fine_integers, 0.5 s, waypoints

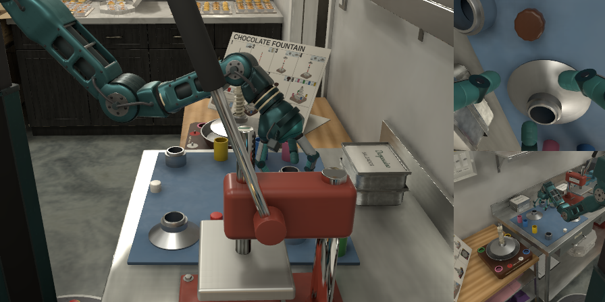R 672 106 961, 22 19 -96, -92 36 -13, 66, tips 0 -41 152, 36 21 152, -36 21 153. Base. Camera 916 -831 1458, -35 83 -43, 92 39 0
67166,10642,96121,-16258,23424,502,6623,0,-4136,15211,3589,2072,15240,-3589,2072,15252,0,0,0

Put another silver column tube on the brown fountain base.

75586,4129,97002,-13776,24135,1,6634,0,-4150,15212,3616,2072,15241,-3616,2043,15254,5,-1,0
